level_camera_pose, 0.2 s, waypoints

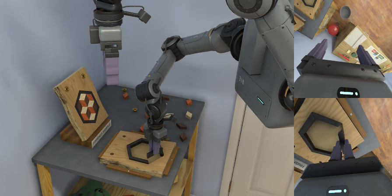R 49 912 1131, 0 100 0, 65 0 -76, 14. L -84 367 768, 0 100 0, 18 0 -98, 94. Base. Camera 1839, 1 50 86, 100 -2 0
R512728533500600500565500424014 L479592442500600500518500402094 B500500500

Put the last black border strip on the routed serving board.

R514730533500600500565500424000
